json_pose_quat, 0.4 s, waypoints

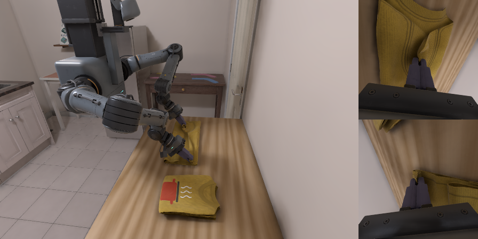R 493 -177 32, 73 0 -68, -68 0 -73, 4. L 428 135 42, 58 0 -81, 81 0 58, 4. Base. Camera 543 -886 624, -12 87 -47, 99 13 -2
{"right": {"position": [0.493, -0.177, 0.032], "rotation": [0.282, -0.648, 0.649, -0.283], "gripper": 0.004}, "left": {"position": [0.428, 0.135, 0.042], "rotation": [0.216, 0.673, 0.674, 0.217], "gripper": 0.004}, "base": [0.000, 0.000, 0.000]}

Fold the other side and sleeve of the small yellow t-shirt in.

{"right": {"rotation": [0.281, -0.648, 0.650, -0.282], "gripper": 0.018}, "left": {"gripper": 0.018}}
